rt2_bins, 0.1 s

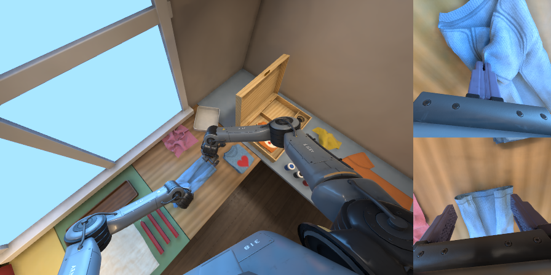R 408 -135 97, 0 0 -100, -94 -34 0, 94. L 279 86 40, 13 6 -99, 89 -44 10, 2. Base. Head -25 67. Camera 213 -24 951, 36 -17 -92, -42 -91 0

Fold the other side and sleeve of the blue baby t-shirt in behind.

0 128 128 128 128 128 128 1 128 128 127 129 125 123 255 128 128 128 128 128
